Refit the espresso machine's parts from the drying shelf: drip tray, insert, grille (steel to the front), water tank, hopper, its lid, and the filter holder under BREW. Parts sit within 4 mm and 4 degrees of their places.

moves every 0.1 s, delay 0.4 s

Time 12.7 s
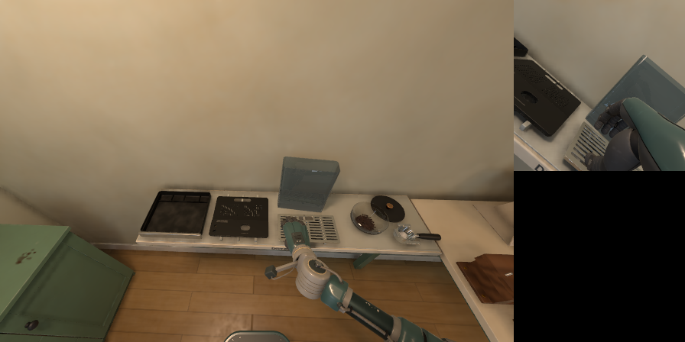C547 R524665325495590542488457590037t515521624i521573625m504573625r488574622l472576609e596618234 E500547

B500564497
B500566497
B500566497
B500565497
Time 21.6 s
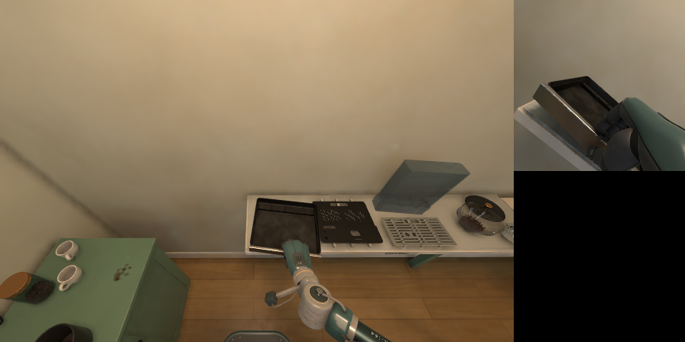C547 R523669311494591542488458590006t517530624i520554625m502549626r487546622l473549609e597617223 E500547

B484504551
B482505558
B480506565
R499499500501500499500 B479506571
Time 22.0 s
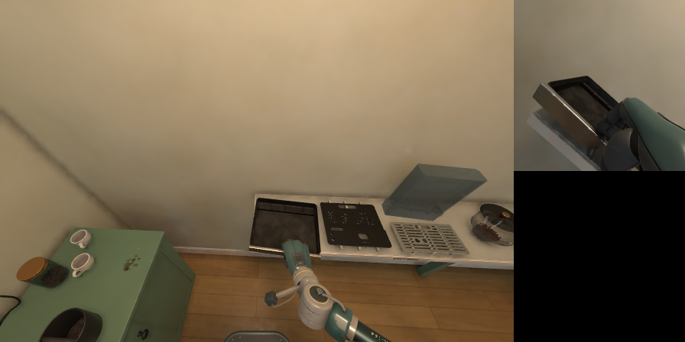C547 R523669311494591542488458590006t517530624i520554625m505549626r487546622l472548609e597617222 E500547

B477506576
R499499499 B476506579
B475506581
Rt495539481l501500500 B475505581
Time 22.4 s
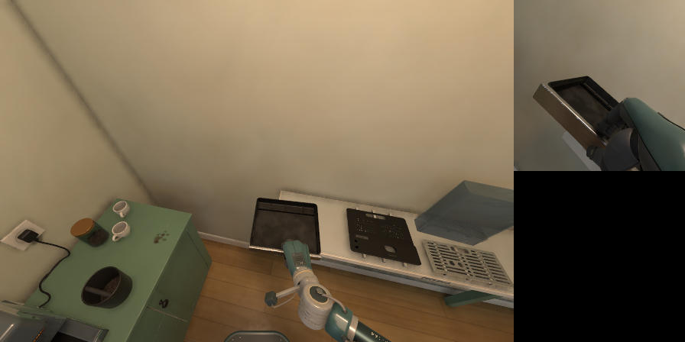C547 R523669311494591542488458590006t517530624i520554625m506549625r487546622l473548608e597617222 E500547

B476505580
B477506577
B478506572
B479505567
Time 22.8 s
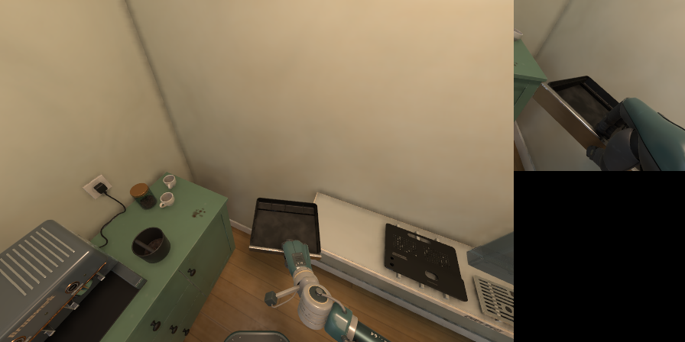C547 R524669311494591542488458590006t517530624i520554625m506549625r487546622l473548608e597617221 E500547

B481505560
B484504553
Rt494539481i499479490r502494497 B487504544
B490503534
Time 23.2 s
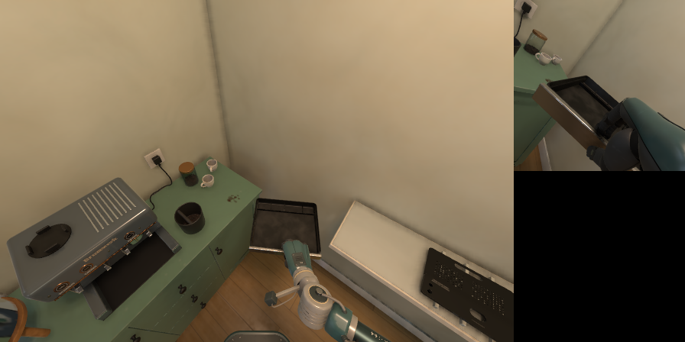C547 R524669311494591542488458590006t517530624i520553625m506550625r487547622l473549609e597617222 E500547

R499499500 B493502524
B496501513
B499501506
B498502510
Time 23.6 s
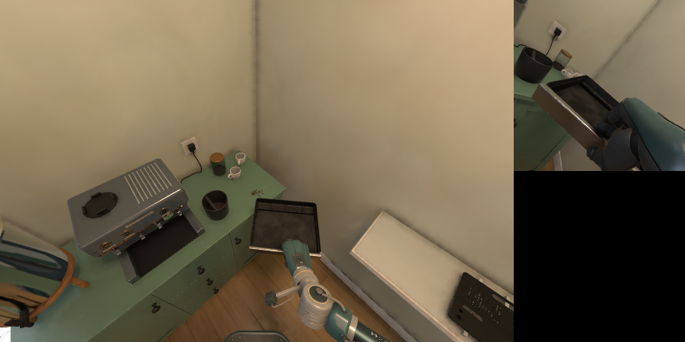C547 R524669312494591542488458590006t517530624i521553625m506550625r488547622l473549609e597617223 E500547

B495504522
B491507536
B488510548
B485512558
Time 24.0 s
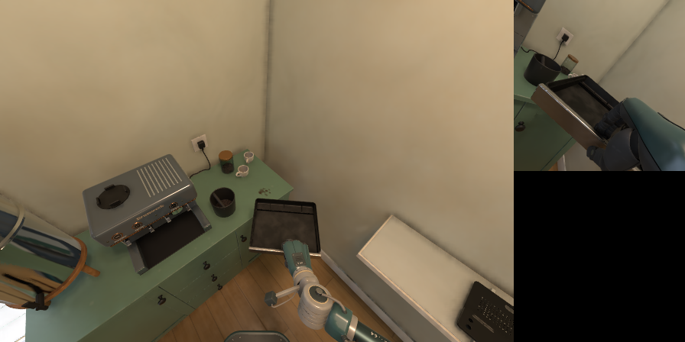C547 R523669311494591542488458590006t516530624i521553625m506550625r488547622l473549609e596617223 E500547

B484513566
B482513571
B481514575
B481514577
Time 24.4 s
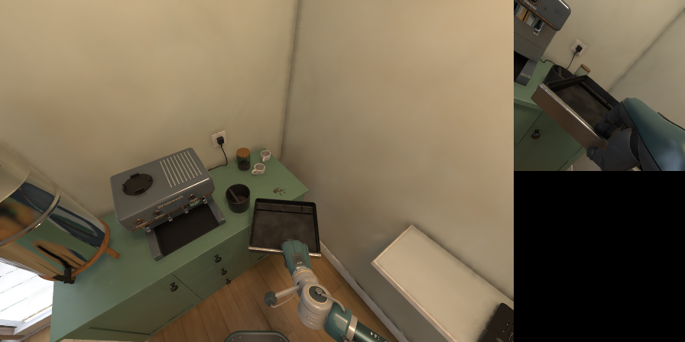C547 R523669311494591542488458590006t516530624i521553625m506550625r488547622l473549609e597617222 E500547

Ri498480491 B481514577
B482514575
B483513570
Rt494539480i497482491 B485512563
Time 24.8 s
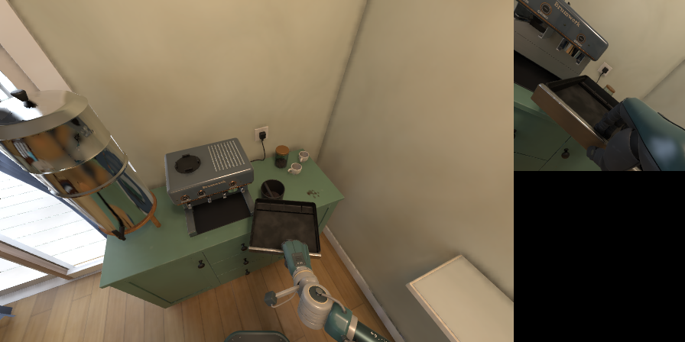C547 R523669311494591542488458590006t516530624i521553625m506550625r488547622l473549609e597617221 E500547

B486510554
B489508543
Ri497484492r501493496 B492506532
B496504520
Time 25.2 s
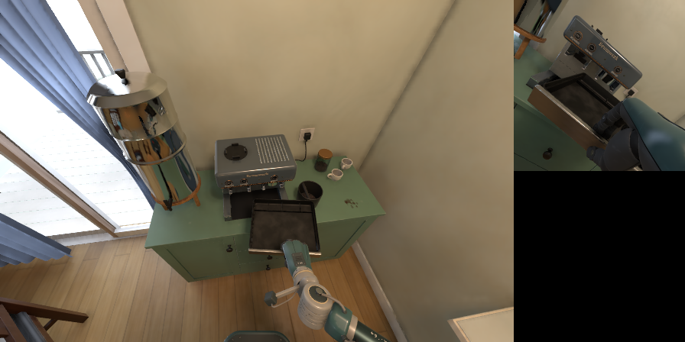C547 R524669311494591542488458590006t516530624i523553626m506549625r488547622l473549609e598617222 E500547

hold
Rt494538481i499480490l502498499
Ri500478489
Ri499479490
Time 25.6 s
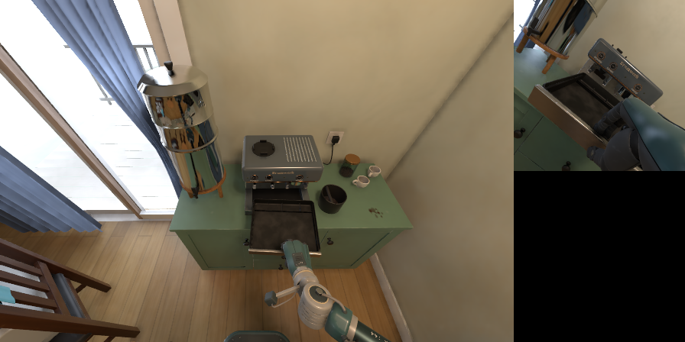C547 R524669312494591542488458590006t516530624i521553625m506550625r488547622l473550609e597617223 E500547

Ri498481491l501499499
hold
hold
hold
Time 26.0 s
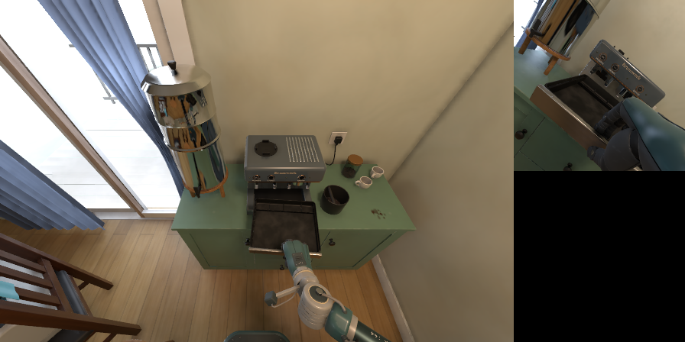C547 R523669311494591542488458590006t516530623i521553625m506550625r488547622l474549609e596617223 E500547

R502517503500498501500
R505534506499496502500
R507542508499495502500l501500500
R506540509499495502500
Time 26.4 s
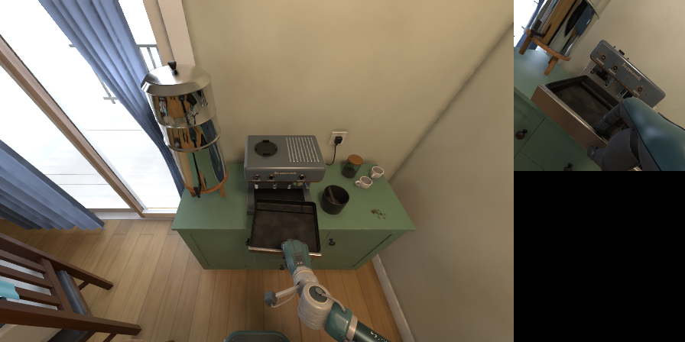C547 R523669311494591542488458590006t516530623i521554625m506550626r488547622l473549608e596617223 E500547

R506540508499496502500e491508505
R505538507500496502500
R503532504500497501500m500486492l499499500
R501524500
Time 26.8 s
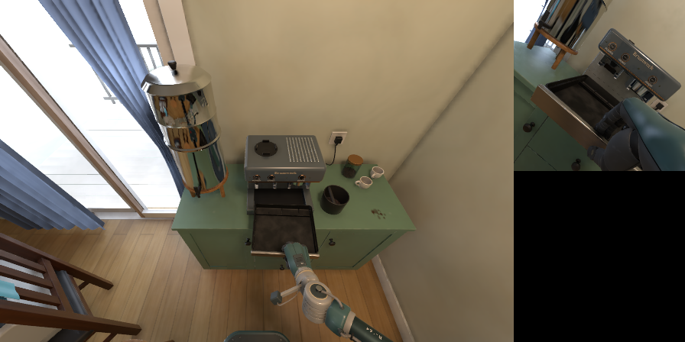C547 R525684314490591539483459590006t516530623i521554625m506550626r488547622l474550609e595618224 E500547

R500512499
Rm502488493l501498499
hold
hold
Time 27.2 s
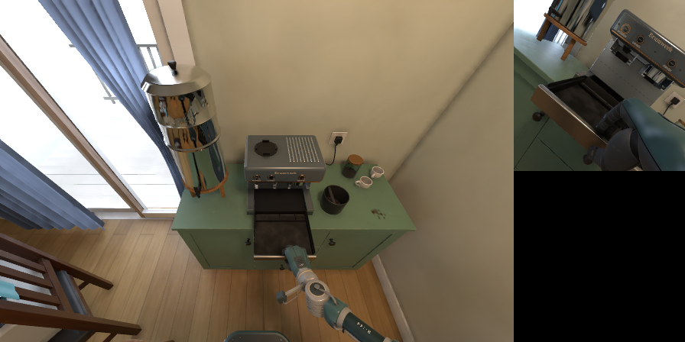C547 R527699316486592537480461590006t515531623i521554625m504550626r488547622l473550609e589623225 E500547

Rm500486492
hold
hold
R499498500
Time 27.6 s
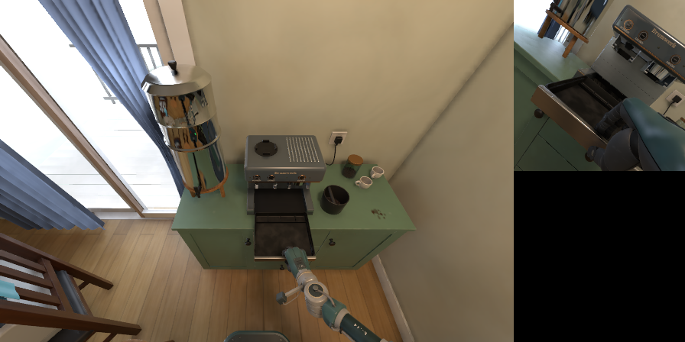C547 R527702316486592537480461590006t515530623i521554625m506550626r488547622l473549608e587624224 E500547

Rm503488493l501499500
hold
hold
R498500505501500501500
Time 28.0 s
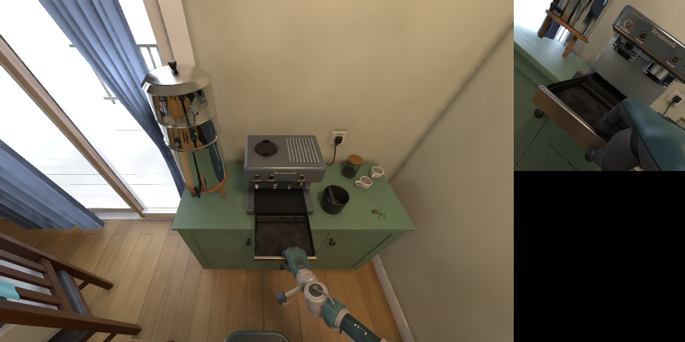C547 R527702316486592537480461590006t515531623i520554625m502550625r488547622l472549608e587624224 E500547

R497502510
R497501515500500501500
R499500517
R500499522
R499499526
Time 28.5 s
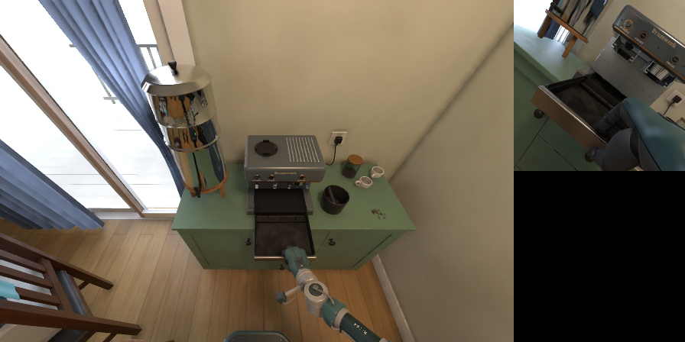C547 R527702317485592537480461590006t515531623i520554625m503550626r488547622l473549609e587625225 E500547

R499499530
R499499532m503487492l500499500e497500529
R500499533e497499531
R501498533e494499528
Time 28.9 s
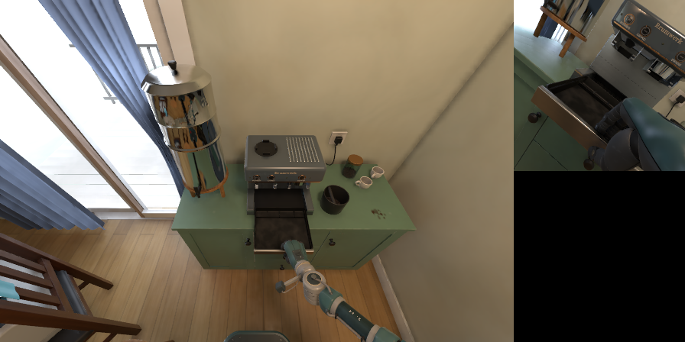C547 R527703325484592536480461590006t515531623i520554625m503550626r488547622l473549609e585626231 E500547

R500498531l500498499e491500525
R499498530e490500524
R499498529e489501523
R499498528e488500522
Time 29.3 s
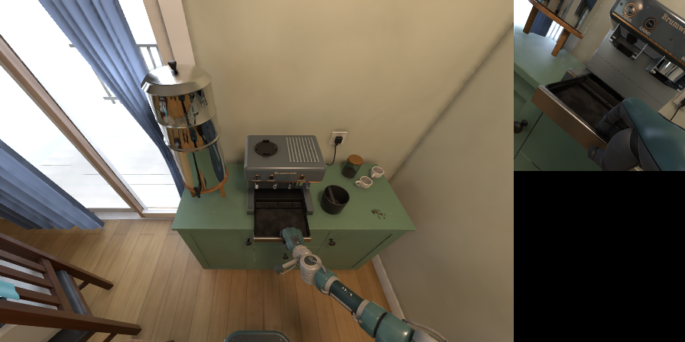C547 R527703339484592536480461590006t515531623i520554625m502550625r488547622l472549609e583627243 E500547

R499498528e487500522
R500498527e486500520
R500498516e491500512
Re497500504
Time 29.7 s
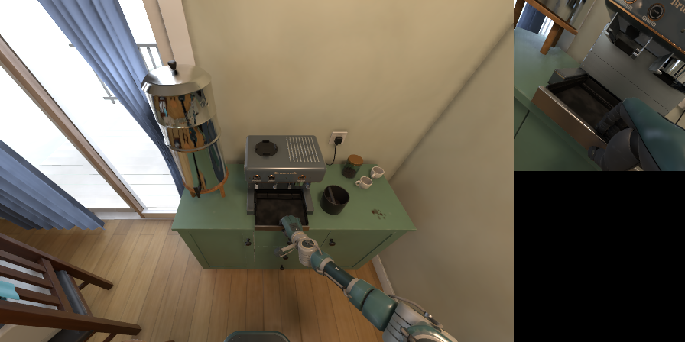C547 R527704352484592536480461590006t515531623i520554626m502549625r488547622l471548609e579626254 E500547

Re499501499
Re498502499
R498498499e498502499
Rm504486491l501498500e498502499
